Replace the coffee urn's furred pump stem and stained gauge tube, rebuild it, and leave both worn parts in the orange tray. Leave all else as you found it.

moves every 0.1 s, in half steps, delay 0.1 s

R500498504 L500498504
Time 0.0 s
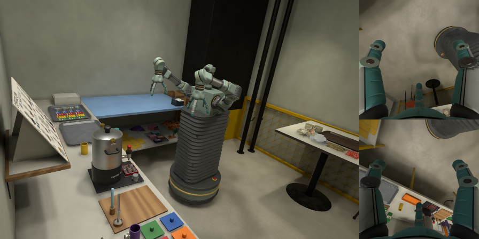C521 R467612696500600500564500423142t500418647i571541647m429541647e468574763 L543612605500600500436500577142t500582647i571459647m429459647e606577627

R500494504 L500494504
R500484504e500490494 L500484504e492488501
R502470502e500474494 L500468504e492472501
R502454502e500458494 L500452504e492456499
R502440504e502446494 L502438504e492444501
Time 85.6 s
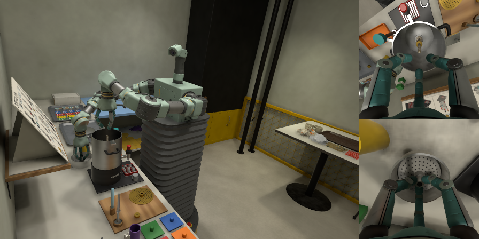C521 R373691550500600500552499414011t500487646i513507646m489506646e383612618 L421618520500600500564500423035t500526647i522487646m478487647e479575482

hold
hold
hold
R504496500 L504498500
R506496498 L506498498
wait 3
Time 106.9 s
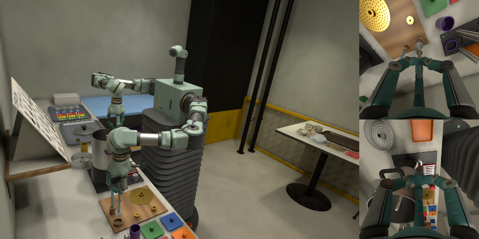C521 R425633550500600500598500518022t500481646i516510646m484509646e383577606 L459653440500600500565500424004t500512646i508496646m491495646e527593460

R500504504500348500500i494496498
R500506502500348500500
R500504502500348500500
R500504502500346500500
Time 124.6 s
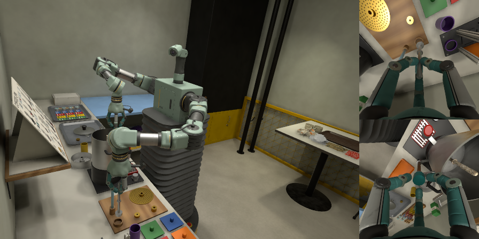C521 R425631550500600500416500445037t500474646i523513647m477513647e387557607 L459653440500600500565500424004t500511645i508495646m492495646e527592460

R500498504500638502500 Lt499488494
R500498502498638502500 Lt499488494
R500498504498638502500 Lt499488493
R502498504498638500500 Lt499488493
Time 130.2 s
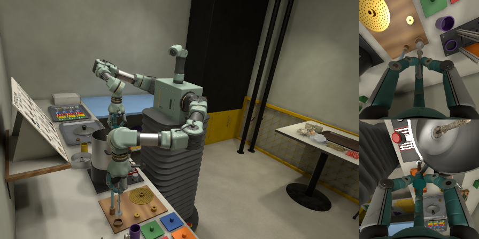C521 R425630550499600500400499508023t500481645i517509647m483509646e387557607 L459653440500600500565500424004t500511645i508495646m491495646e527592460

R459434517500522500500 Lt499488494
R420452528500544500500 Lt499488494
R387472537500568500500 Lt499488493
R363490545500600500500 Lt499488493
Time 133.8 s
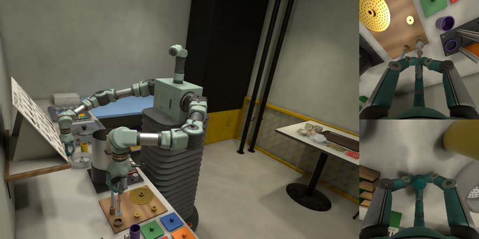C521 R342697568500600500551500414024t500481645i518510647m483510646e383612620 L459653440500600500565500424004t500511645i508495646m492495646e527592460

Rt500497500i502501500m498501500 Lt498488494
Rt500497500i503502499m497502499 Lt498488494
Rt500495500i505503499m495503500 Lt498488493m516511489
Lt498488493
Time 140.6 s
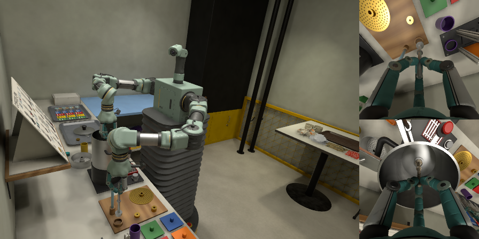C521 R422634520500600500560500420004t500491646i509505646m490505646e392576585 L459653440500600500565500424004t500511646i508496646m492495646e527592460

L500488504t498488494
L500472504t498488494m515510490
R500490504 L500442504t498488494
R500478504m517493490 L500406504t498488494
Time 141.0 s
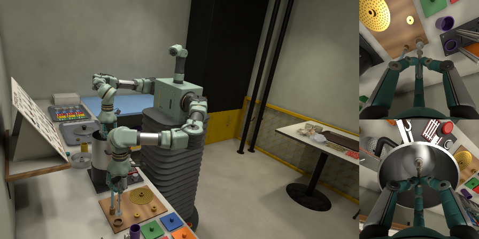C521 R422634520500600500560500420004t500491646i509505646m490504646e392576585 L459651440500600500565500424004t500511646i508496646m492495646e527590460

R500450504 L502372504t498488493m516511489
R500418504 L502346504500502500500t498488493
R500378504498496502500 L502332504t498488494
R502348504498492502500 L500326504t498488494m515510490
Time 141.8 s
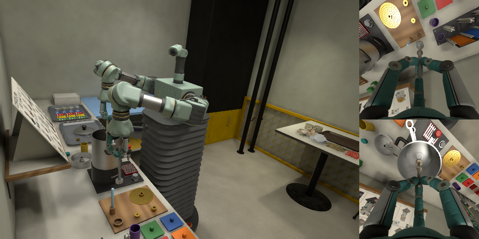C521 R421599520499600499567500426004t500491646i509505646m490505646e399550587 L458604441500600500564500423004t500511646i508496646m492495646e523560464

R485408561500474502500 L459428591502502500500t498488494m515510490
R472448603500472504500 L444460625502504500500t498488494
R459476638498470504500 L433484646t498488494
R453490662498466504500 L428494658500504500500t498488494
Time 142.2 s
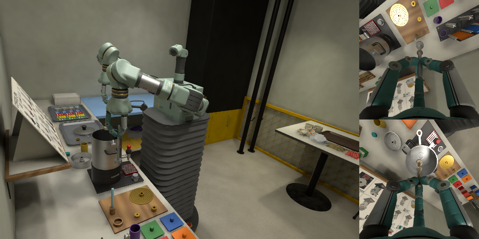C521 R419585530497600498578501437004t500491646i509505646m490505646e397541600 L452592455499600500562501422004t500511646i508496646m492495646e517555467

R451496672498466504500 L428496662500504500500t498488494
R452498676500464504500 L430496662t498488494
R454504676500464504500 L432496660502504502500t498488494
R453510674500464506500 L430498660t498488493e395514546
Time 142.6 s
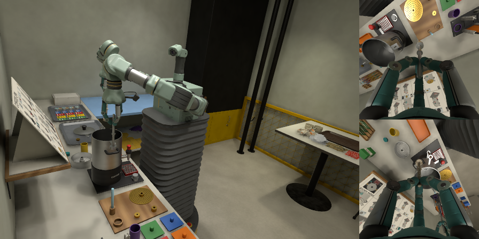C521 R410584557496600496588502453004t500491646i509505646m490505646e389543627 L440592480500600500561500421004t500511646i508496646m492495646e505555471

R453528670500464506500 L430498658502504502500t498488493
R455546666502464506500 L430500658t498488493
R458574654502464506500 L437504645500504500500t498488494
R464598635502464506500 L446514625t498488494
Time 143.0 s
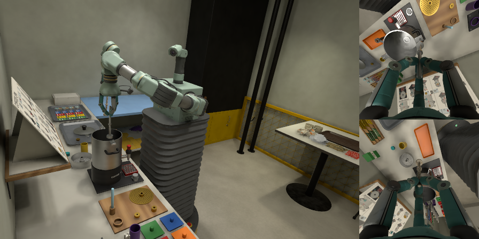C521 R402590584494600495596505472004t500491646i509505646m490505646e388551656 L428592506499600501560501420004t500511645i508495646m492495646e488556481

R473626610502464506500 L463542589502502502500t498488494
R480646584502464506500 L480580552502502502500t498488494
R490660555502468506500 L494618523t498488494
R497668532502472506500 L500646506502502502500t498488493
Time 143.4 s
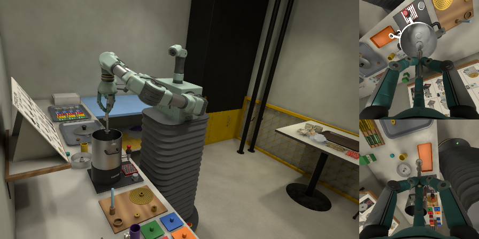C521 R396610603492599494599508492004t500491646i509505646m490505646e390568675 L421600520499600501558501419004t500511646i508496646m492495646e479564484

R501666516500480504500 L502654500t498488493e492628481
R503658510500488502500 L504650500t498488493
R504632506 L504624502t498488494
R504598504 L504592502t498488494
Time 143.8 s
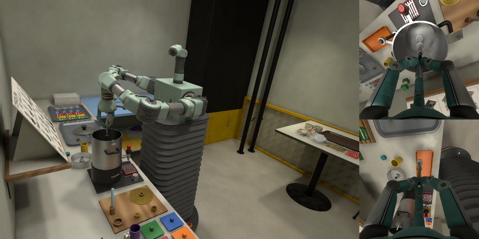C521 R396637605491599494600509503004t500491646i509505646m490505646e390579679 L421625520499600502558502418004t500511645i508495646m492495646e479584481

R504558502498498502500 L504554502t498488494
R504526500 Lt498488494
Lt498488494
R504500500500500500500 L504500500t498488493
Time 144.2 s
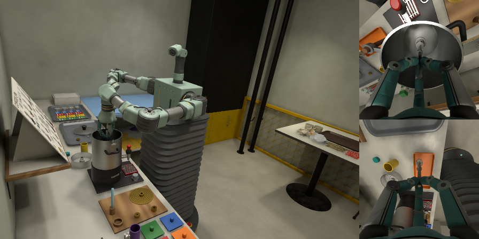C521 R396648606490599493599510504004t500491646i509505646m490505646e390582679 L421634521498600502558502418004t500511646i508496646m492495646e479589481

L504498500500502500500t498488493
Lt498488493
R502496500 Lt498488494
R502498500 L504500500t498488494
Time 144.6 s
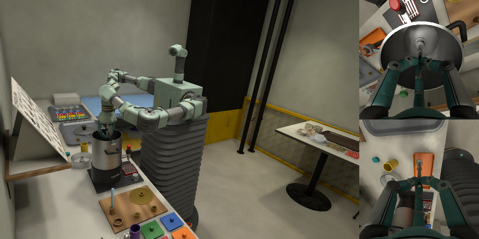C521 R396648606490599493599510504004t500491646i509505646m490505646e390583679 L421635521499600502557502418004t500511645i508495646m492495646e479589481

R496506502 L504510498t498488494
R492516505 L506520496t498488494
R490532505500502502500 L504524496t498488493
R494544504 L504522496t498488493m515511490
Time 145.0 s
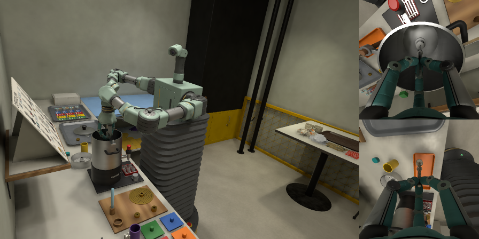C521 R395650606491599493599510504004t500491646i509505646m490505646e390584679 L421637520499600502557502418004t500511646i508496646m492495646e480591481

R498550502i485490490 Lt498488493
R500548502e493512491 L504506500t498488494
R502536500 Lt498488494
R502524500 Lt498488494
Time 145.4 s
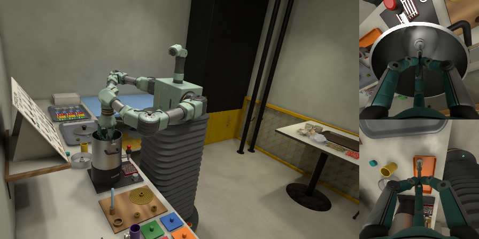C521 R394658606490599493599510503004t500491646i509505646m490505646e390586679 L421639520499600502557502418004t500511646i508495646m491495646e480592481

Lt498488493
Lt498488493
Lt498488493
Lt498488494
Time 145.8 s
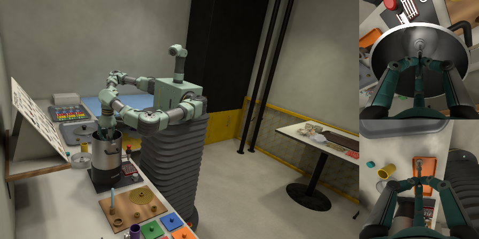C521 R394661606490599493599510503004t500491646i509505646m490505646e390586678 L421640520499600502557502418004t500511645i508495646m491495646e480592481

Lt498488494
Lt498488494
Lt498488493
Lt498488493
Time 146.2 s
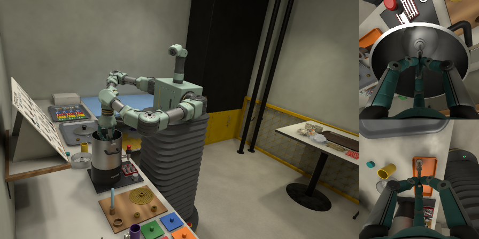C521 R394661606490599493599511503004t500491646i509505646m490505646e390586678 L421640520499600502557502418004t500511646i508496646m491495646e480592481

R506496498 L506498498t498488493
L506498496t498488494m515510490
Lt498488494
Lt498488494
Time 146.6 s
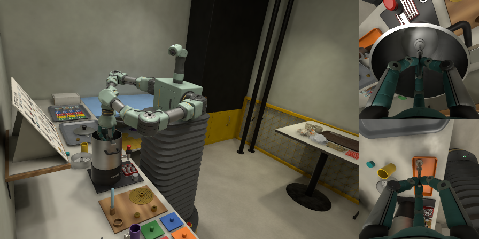C521 R394660606490599493599511503004t500491646i509505646m490505646e390586678 L422640520499600502557502418004t500511645i508496646m491495646e480592480

Lt498488493m516511489
Lt498488493
Lt498488494
L504498500t498488494m515510490
L504502500t498488494
L504508500t498488493
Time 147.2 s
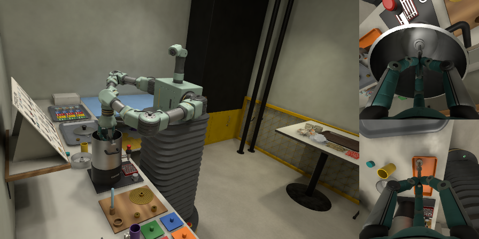C521 R394660606490599493599511503004t500491646i509505646m490505646e390586678 L422640520499600502557502418004t500511646i508496646m491495646e480593480

L502510500t498488493
L502508500t498488493
L502504500t498488494
Lt498488494
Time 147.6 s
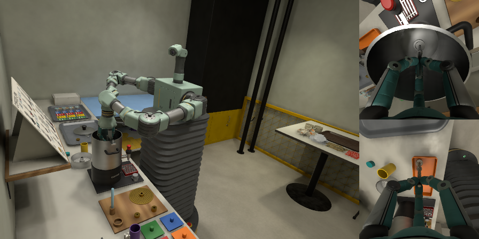C521 R394660606490599493599511503004t500491646i509505646m490505646e390586678 L422641520499600502557502418004t500511645i508495646m492495646e481594480

Lt498488494
Lt498488494
Lt498488494
Rt500510495i487493493m514495492 Lt499490495i489506494m512509492
Rt500504498i495497497m506498497 Lt500496498i496502498m505503497
Rt500499500i500500499m499500500 Lt500501500i501500500m499500500
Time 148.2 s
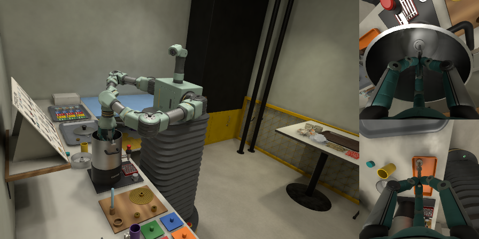C521 R394660606490599493599511503005t500491646i509505647m490505646e390586678 L422642520499600502557502418005t500512646i508495646m491495646e480594480

Rt500499500i500499500m500499500 Lt500502500i502499500m498499500
Rt500501500i499499500m501499500 Lt500503500i503499500m497499500
Lt500504500i503498500m497498500
Lt500508500i508495500m493496500
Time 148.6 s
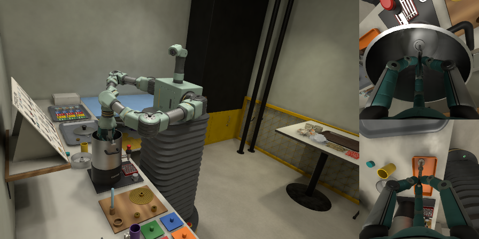C521 R394660606490599493599511503008t500489647i510506647m489506647e390586678 L422642520499600502557502418011t500515646i511494647m488493646e481594480

Rt500502499i498499499m502499499 Lt500505500
Li505497500
Rm503499498
R504498498i498499498 Lt500500501
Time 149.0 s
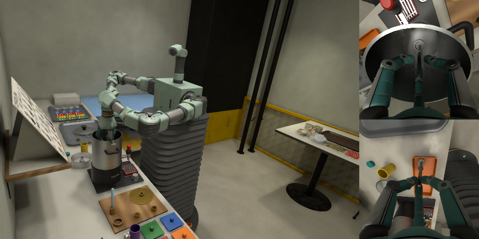C521 R394660606490599493599511503007t500489647i510506647m489506647e390586678 L422642520499600502557502418024t500520646i517490647m483490646e481594480

R511496489t500502498i497498498
R518496477t500503498m503499498 L504496500
R529498462 L504486500
R536500449 L504468500
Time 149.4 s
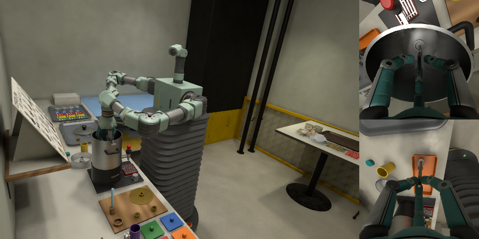C521 R396660603490599493599511503007t500490646i510506647m489506646e388586674 L422641520499600502557502418024t500520647i518490647m482490647e481594480

R539504441m504498498 L504434500
R541508439i496498498m504498499 L504404498
R539514439t500501500i497499499m502499499 L509396485
R539522439m503499499e473512406 L517406465
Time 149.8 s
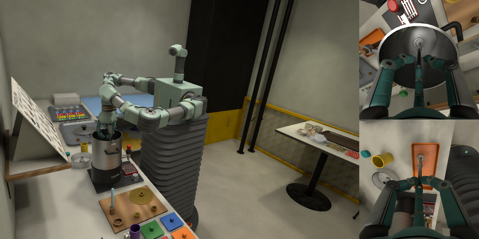C521 R402662594490599493599511503007t500490646i510505646m489506647e382588661 L422629519498600501557502418024t500520647i518490647m482490647e480585480

R535530441e479520407 L534436427500498498500
R534534443 L549464388500496498500
R530540445 L561484357500494498500
R526546450500500500500 L568494342500494500500
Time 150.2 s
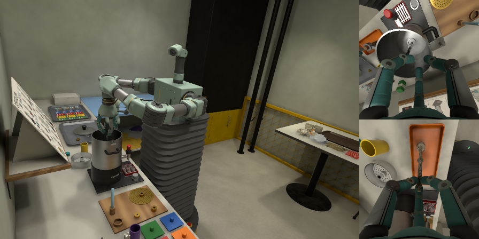C521 R407667584490599493599511503008t500489647i510506647m488507647e379591647 L428621504499600501558502419024t500520647i518490647m482490647e490578473

R523554456 L569498336500494500500
R519558460 L571498336498494500500
R515562467 L571498336498494498500
R514564471 L570498338498494498500
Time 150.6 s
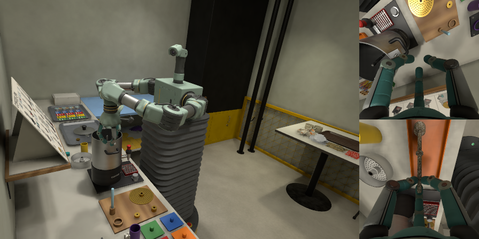C521 R410676577490599494599511503011t500488647i510507647m487508648e379599637 L439621477499600501561502421024t500520647i518490647m482490647e507576465

R508566475 L563506355498494498500
R505568482t500503498i497496498 L554518375498494500500
R501562486t500501499i498498499e508538477 L538554417496494500500
R499554492 L522592452
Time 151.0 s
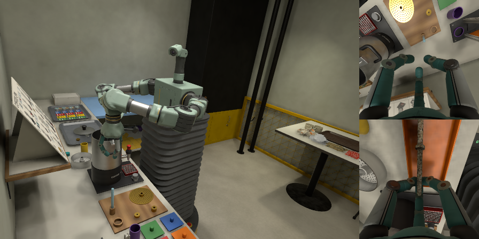C521 R411687573490599494599510503002t500491645i508504646m492505646e380606633 L448624456500600501564501423024t500520647i518490647m482490647e518577462

R500542494t500498501i502501501m499500501 L511624481498496498500
R500532496 L504634496
R500520498 L502616502
L502586504
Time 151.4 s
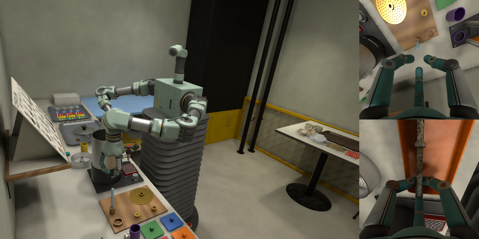C521 R411694572490599494599510503005t500489646i509505646m490505647e381610631 L449645453501600500565500424024t500520647i518490647m482490647e519589461

L502548504
hold
hold
hold
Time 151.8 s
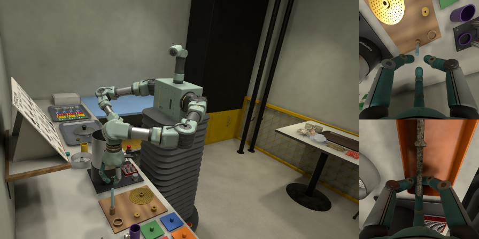C521 R411694572490599493599510503005t500489646i509505646m491505646e381610631 L449651453500600500565500424024t500520647i518490647m482490647e519593461

Rm500501500
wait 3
R500500504 L500496504
hold
hold
L500496502
Rm499501501
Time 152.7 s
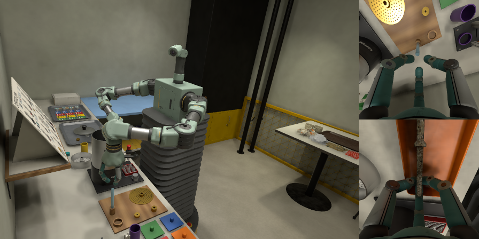C521 R411694572490599493599510503005t500489646i509505646m491505646e381610631 L449651453500600500565500424024t500520647i518490647m482490647e519593461

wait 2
Rt500492500i507504500m492505500 L500512506t500499500i499500500m501501500
Rm490506500 L499528508498500502500
Rm490506500 L497552510
Rm492505500 L499568508e493554509
